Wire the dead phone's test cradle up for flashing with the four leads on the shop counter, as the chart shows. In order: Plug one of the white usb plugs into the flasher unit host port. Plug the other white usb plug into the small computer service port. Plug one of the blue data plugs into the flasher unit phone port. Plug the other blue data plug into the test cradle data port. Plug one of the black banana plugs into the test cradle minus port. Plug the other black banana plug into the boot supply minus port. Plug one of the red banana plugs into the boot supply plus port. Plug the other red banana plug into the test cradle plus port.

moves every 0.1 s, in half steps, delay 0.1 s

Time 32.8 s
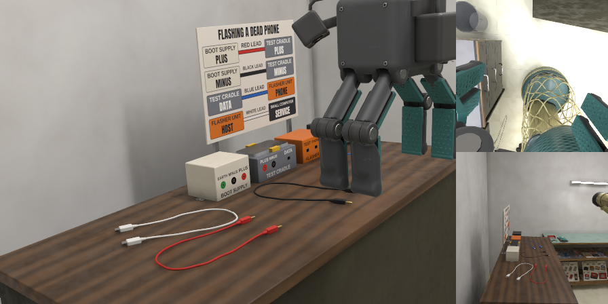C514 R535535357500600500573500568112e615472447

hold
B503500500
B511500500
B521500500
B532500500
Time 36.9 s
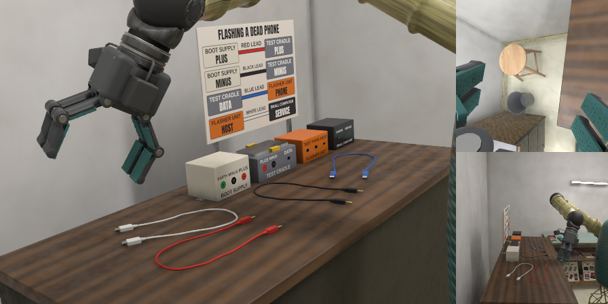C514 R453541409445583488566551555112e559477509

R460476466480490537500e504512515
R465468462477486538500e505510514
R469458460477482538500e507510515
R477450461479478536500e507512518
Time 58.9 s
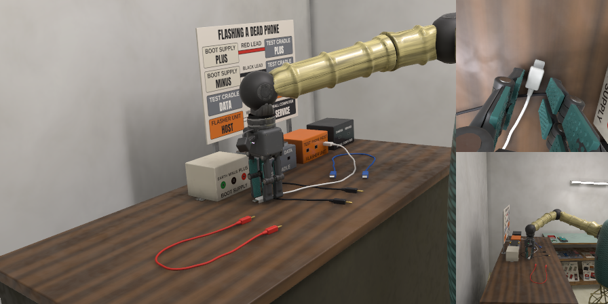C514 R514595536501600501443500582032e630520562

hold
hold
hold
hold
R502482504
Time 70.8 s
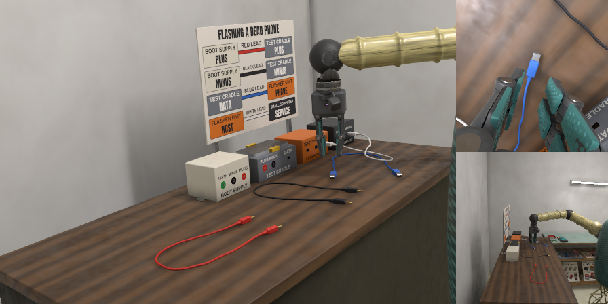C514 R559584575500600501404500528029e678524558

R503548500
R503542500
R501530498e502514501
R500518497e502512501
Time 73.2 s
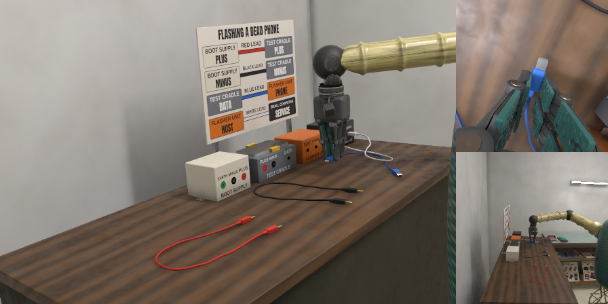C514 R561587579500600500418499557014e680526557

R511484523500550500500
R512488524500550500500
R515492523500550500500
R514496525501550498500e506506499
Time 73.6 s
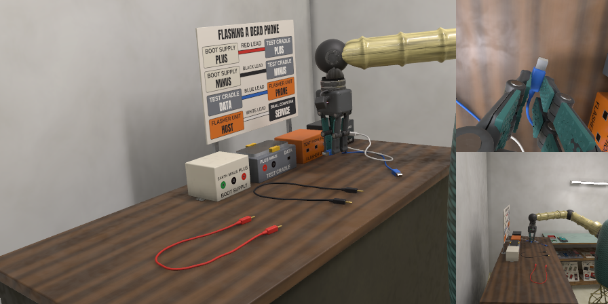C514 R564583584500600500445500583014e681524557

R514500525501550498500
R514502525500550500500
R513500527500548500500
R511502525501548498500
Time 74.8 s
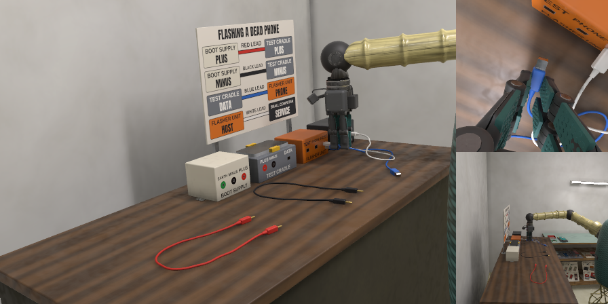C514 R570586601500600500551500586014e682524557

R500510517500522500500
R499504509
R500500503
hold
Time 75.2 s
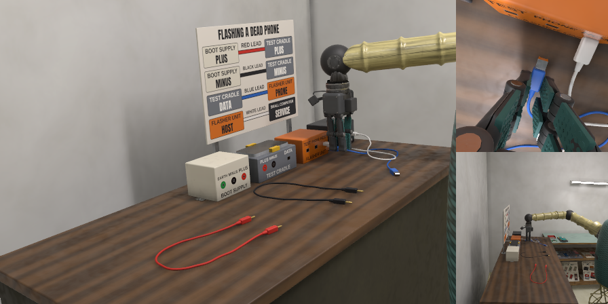C514 R571589606500600500566500575014e680526557

hold
hold
R498498499500502500500
hold
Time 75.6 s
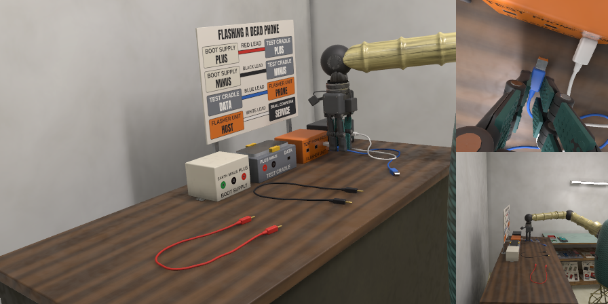C514 R571589606500600500566500575014e680526557

R488500506
R477500515
R471500519
R474500518
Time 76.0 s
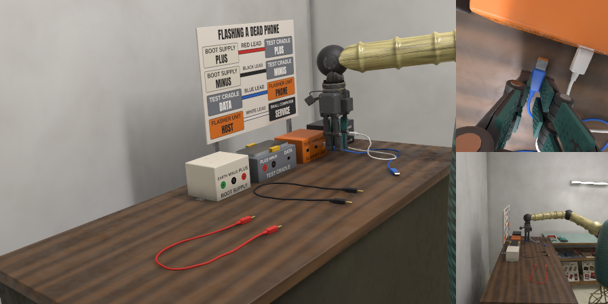C514 R567589608500600499566500575014e677525558

R479498515
R485498511
R487500508
R491500506
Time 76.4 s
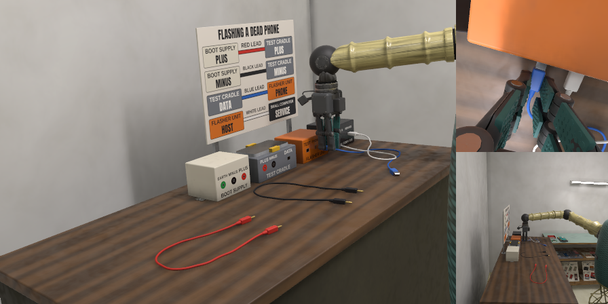C514 R564589611500600499566500575014e672524559

R494500505
hold
hold
hold
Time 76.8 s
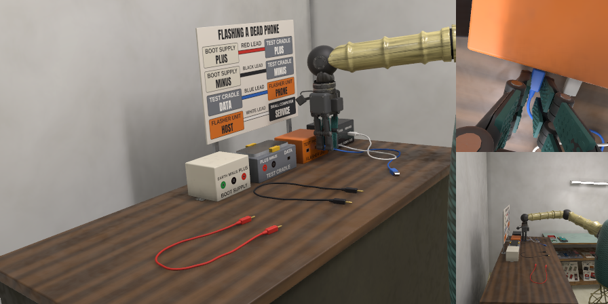C514 R563589612500600500566500575014e670524560

R496500502
R494500505
R492500507
R489500509
R487500511502500501500
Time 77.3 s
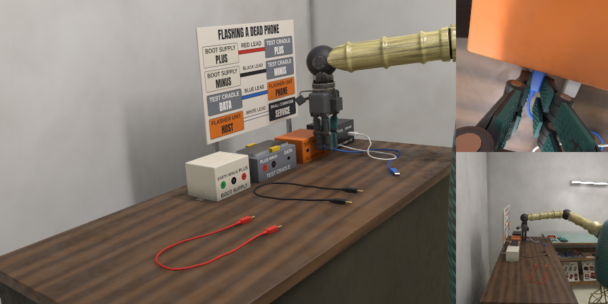C514 R562589612501600499566500575014e669523560

R487500511
hold
hold
R495500504
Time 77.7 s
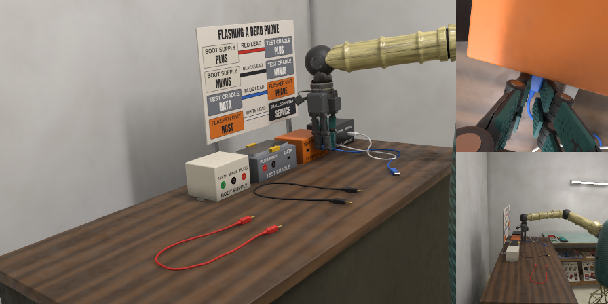C514 R561589613501600499566500575014e668523560

R499500502e504508501
R500500500
R501500498
hold
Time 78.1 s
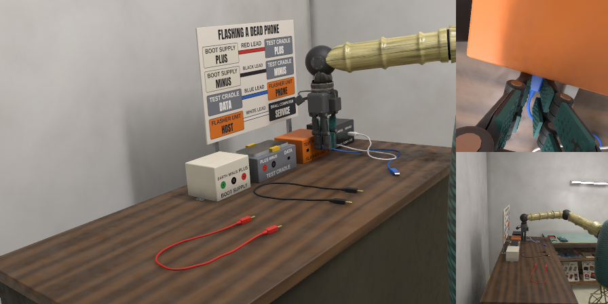C514 R561589613500600500566500575014e669524560

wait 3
R501500498
hold
hold
R501500498498500499518
hold
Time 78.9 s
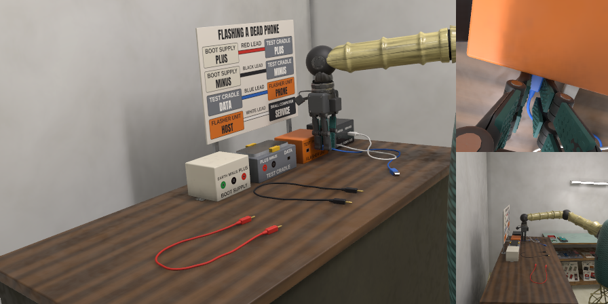C514 R561589613500600500566500575014e669524560

hold
R498498499
hold
hold
hold
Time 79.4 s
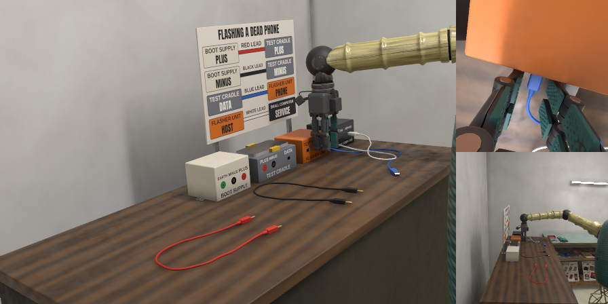C514 R562589613500600499566500575032e669524560

hold
hold
hold
R497498498
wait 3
R502482497
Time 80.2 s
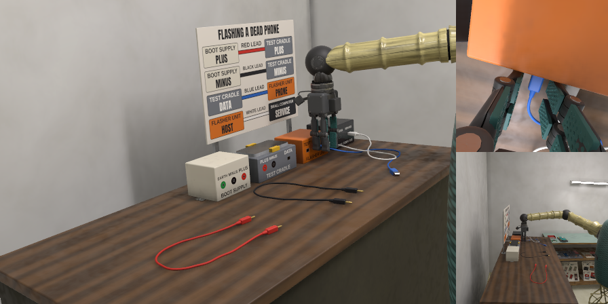C514 R561589613500600499566500575032e669524560

R506468492503498500500
R509460487502488501500
R513464482500478500500
R517470480498464499500
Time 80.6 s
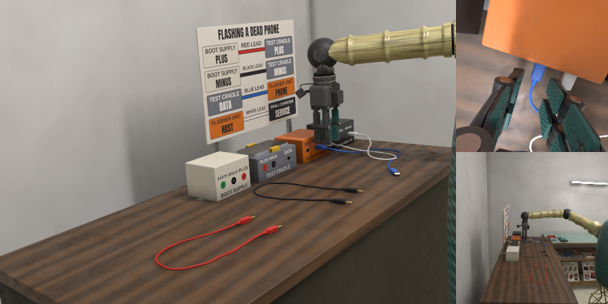C514 R563582611500600500561500579032e671522559

R520478475498454499500e527504493
R525482469500446500500e536510491
R530486462500442500500e540508489
R529490460500440500500e541504488
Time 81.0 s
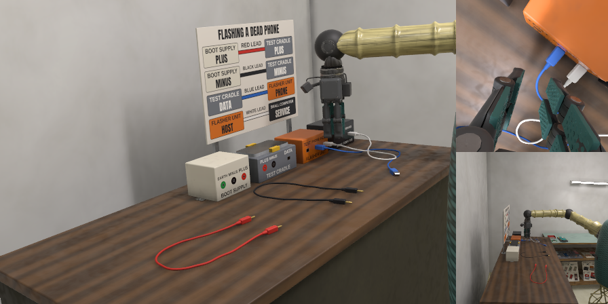C514 R568578606500600500530500595032e677522558

R529494460498440499500e538508488
R528496461498440499500e538512488
R530500462498440499500
R529502460498438499500
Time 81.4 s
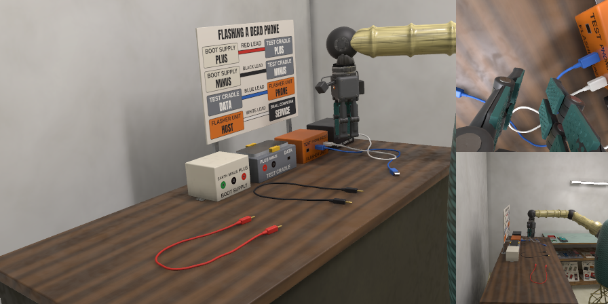C514 R575577597500600501485499599032e686524555

R529504457498438499500
R528504458499440502500
R528504461499440502500e538520485
R528506461498440499500
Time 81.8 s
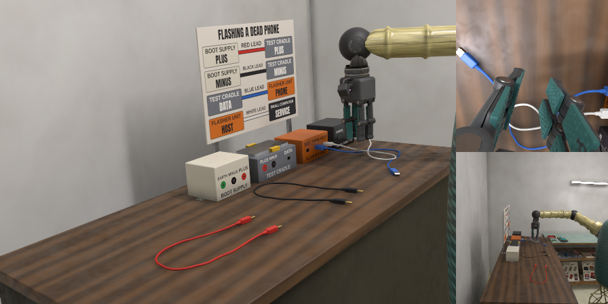C514 R581578589500600501443499582032e694526552

R528508461498440499500
R527508460498440499500
R528506458500440500500
R529508460500440500500
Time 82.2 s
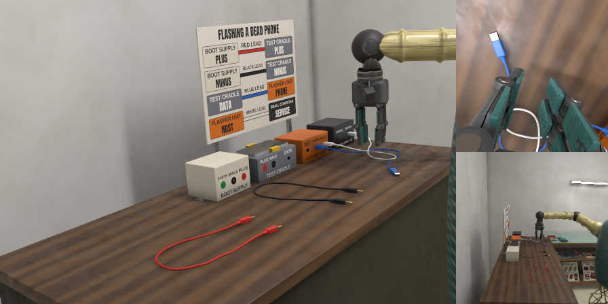C514 R587580581500600501413500549032e702530549

R528508461498442499500
R523508465498448499500
R518506471497458500500
R513502479497472500500
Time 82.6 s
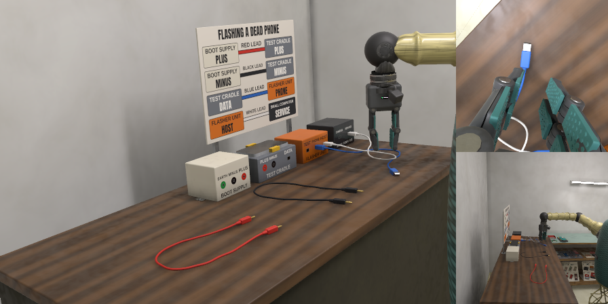C514 R593582573500600501400500510032e709532545

R508500489500484500500
R502500494500492500500
hold
hold
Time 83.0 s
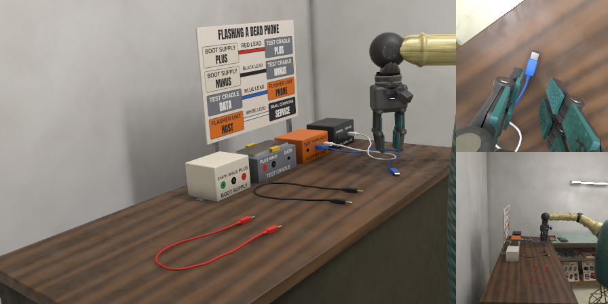C514 R595582571500600500400500498032e712534543

hold
R501514498500500500497
R504530498500500500497
R504544498e507516498
R503550500e503520500
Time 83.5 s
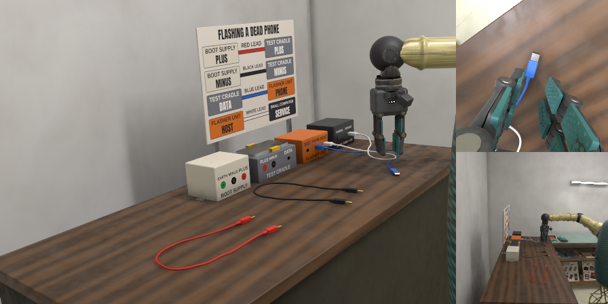C514 R595585571500600500400500499029e712534543

R501544498
R501530498
R501516498
R500510497
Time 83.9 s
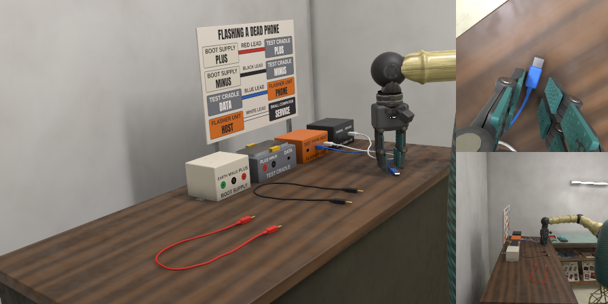C514 R596594571500600500400500499029e713537543

hold
hold
hold
R498498499500500500471
hold
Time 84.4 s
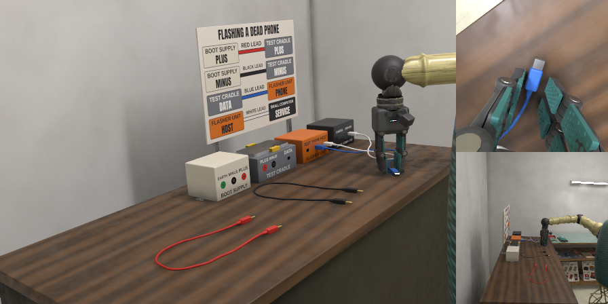C514 R596596571500600500400500499029e713538543

hold
hold
hold
hold
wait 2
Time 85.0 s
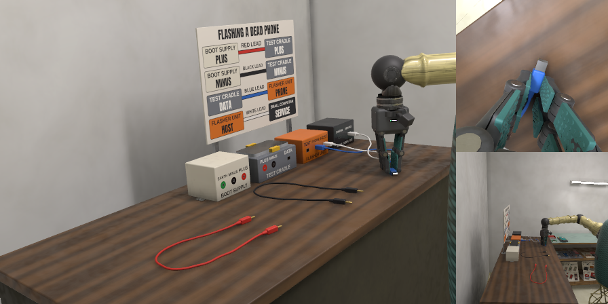C514 R595596571500600500400500499014e713537543

hold
hold
R496482499
R492464501501504498500
R486456502501522498500
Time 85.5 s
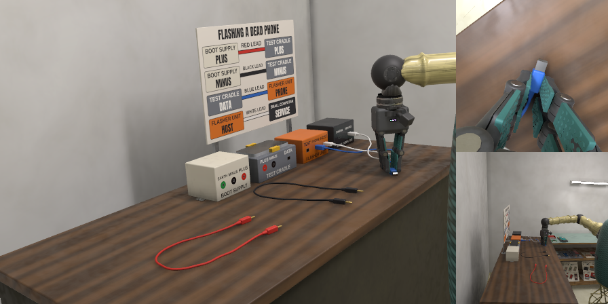C514 R595595571499600500400499499014e712537543

R483456503500542500500
R479460502500552500500
R476466502500552500500
R469474502501552498500
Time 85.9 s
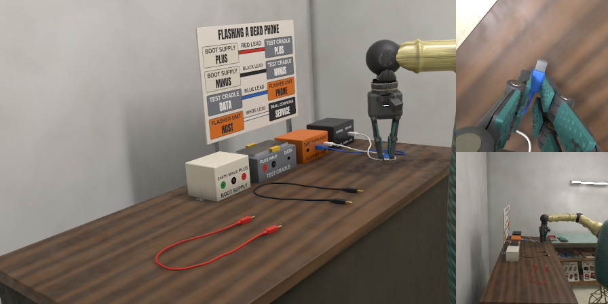C514 R592585572500600500403500525014e709534545

R465480504500552500500
R462486505500552500500
R459492505500552500500e464490519
R458496504502554501500
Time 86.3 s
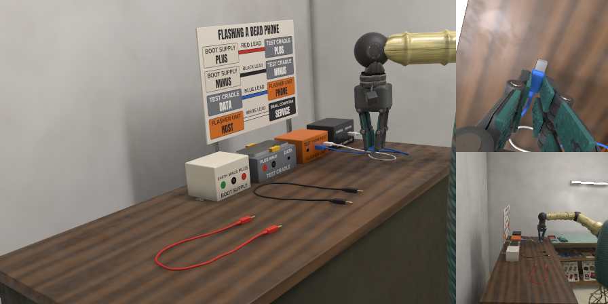C514 R585581572500600500420500560014e703529548

R458500504500554500500
R458498504500552500500
R459498505501552498500
R459498505503552500500e462488515
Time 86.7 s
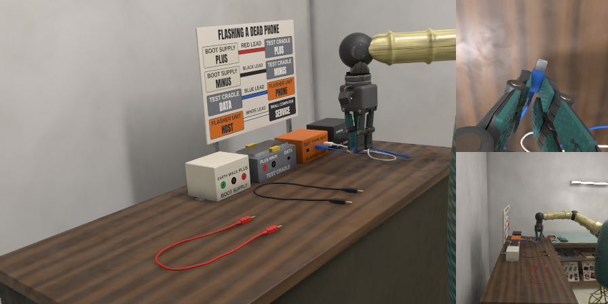C514 R576581574500600500449500586014e694527552

R459500505502554501500e462494515
R459502505502554501500
R459504505500552500500
R458506507500552500500
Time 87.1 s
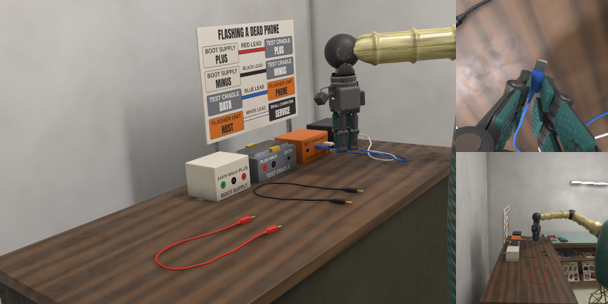C514 R567581575501600500487500599013e686524555

R458508507500552500500
R463510507502552501500e463494510
R463512507502554501500e466498510
R464514509502554501500e463500510
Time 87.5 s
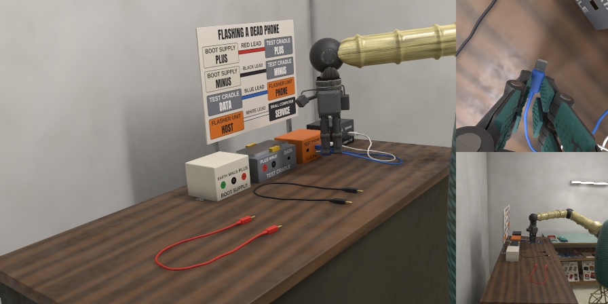C514 R559583577501600500525500597013e677521557

R463516510500552500500e463498510
R466516510500544500500e467498508
R471516509502534501500e470502508
R479512505502518501500e479502505
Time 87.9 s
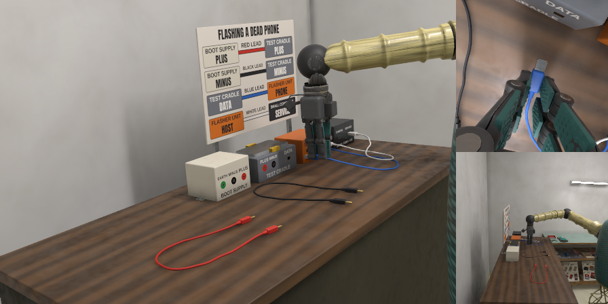C514 R551586579501600499559500581014e669521560

R488506503
R494502501
R498500499500500500500
hold
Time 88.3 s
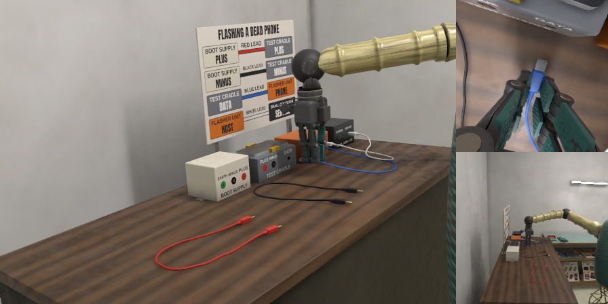C514 R548588580500600500566500575014e666521560

hold
R487498508
R474498518
R470500520
R474500518
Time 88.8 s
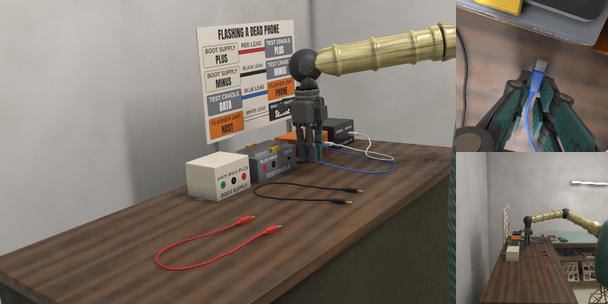C514 R545588582500600499566500575014e663521561

R481500516
R483500513
R487500511
R491498506e490506503
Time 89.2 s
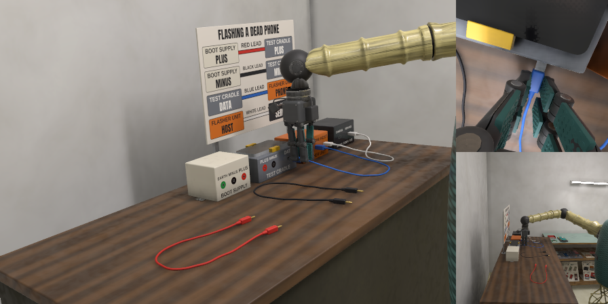C514 R541588586500600499566500575014e658520561

hold
hold
R496500502
hold
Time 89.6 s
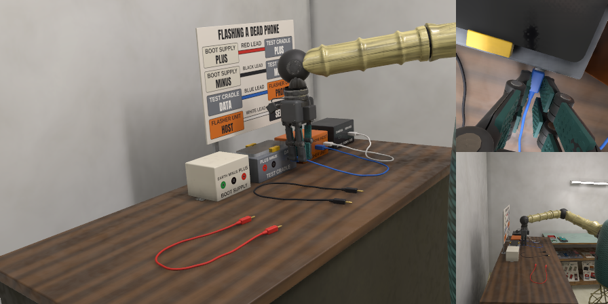C514 R540588586501600499566500575014e657521562

hold
R496500502
R494500505
R490500507
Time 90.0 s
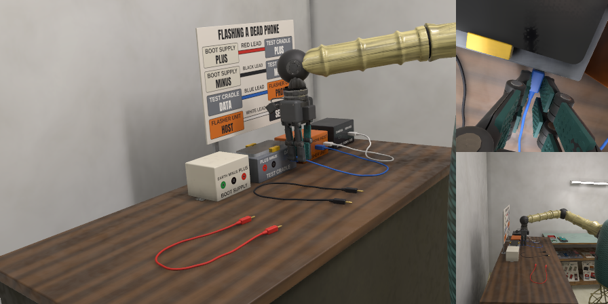C514 R540588586501600500566500575014e656521562

R489500509
R489502509
R487502511
hold
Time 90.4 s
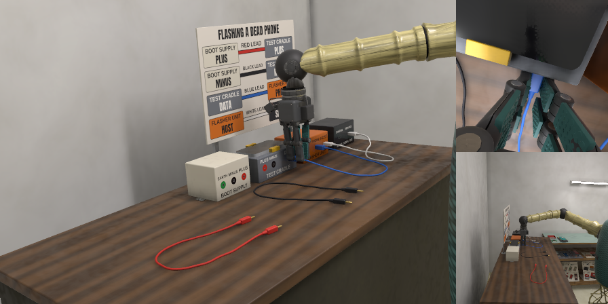C514 R539588587501600499566500575014e655520562

hold
R495502504
R499502502
R500502500
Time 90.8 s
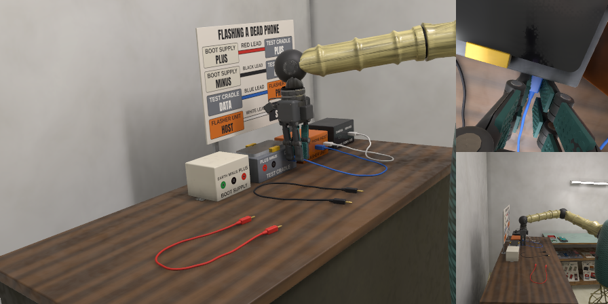C514 R538588588501600499566500575014e654520562

R501500498
hold
R500500497
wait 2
R500500497500500500518
